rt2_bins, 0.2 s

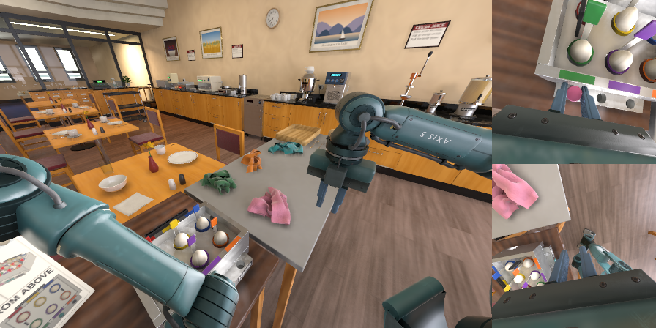R 322 -305 314, -1 1 -100, -84 -54 1, 22. L 315 34 117, 43 26 -87, 52 -85 0, 24. Base. Camera 115 -30 583, 82 -29 -49, -33 -94 0

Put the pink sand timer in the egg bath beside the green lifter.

0 128 128 128 128 128 128 204 128 128 115 128 128 128 217 128 128 128
